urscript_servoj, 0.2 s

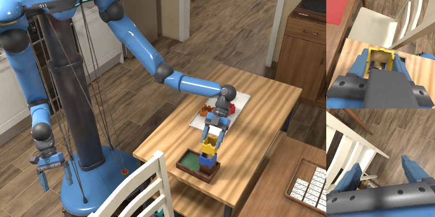R joints 10 -11 124 0 -75 -157, 485 -286 149, 61 -11 -79, -46 -86 -24, 94. L joints 25 42 56 43 -94 -83, 683 326 195, 31 -61 -73, -89 -46 0, 57. Torso joints 696. Base. Camera 1397 -329 1201, -65 39 -65, 54 84 -4
servoj([0.1699, -0.1944, 2.1598, -0.0048, -1.3029, -2.7404]) # right
rq_move(0) # right
servoj([0.4313, 0.7252, 0.9782, 0.7535, -1.6417, -1.4466]) # left
rq_move(101) # left
set_torso([0.696])
set_base([0.000, 0.000, 0.0000])

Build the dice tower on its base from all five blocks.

servoj([0.1699, -0.1951, 2.1609, -0.0047, -1.3032, -2.7404]) # right
servoj([0.4220, 0.7721, 0.8619, 0.7533, -1.6264, -1.5317]) # left
rq_move(128) # left
set_base([0.000, 0.000, -0.0004])
